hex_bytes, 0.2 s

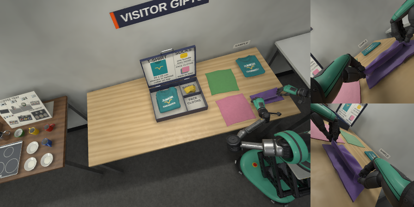R 822 1436 767, -29 94 20, -66 -34 66, 0, tips 15 39 125, 20 55 127, 4 53 126, -13 47 122, -27 49 109. L 630 1427 706, 1 85 53, 0 53 -85, 0, tips 12 -43 125, 22 -54 127, 5 -53 127, -13 -47 122, -28 -49 109. Base. Camera 2270, -14 87 47, 99 16 0

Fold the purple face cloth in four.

7FC8037FA7FC7ED7F3FFF800800800800800800800800800800800800800800800800800800800800800FFF800800800800800800800800800800800800800800800800800800
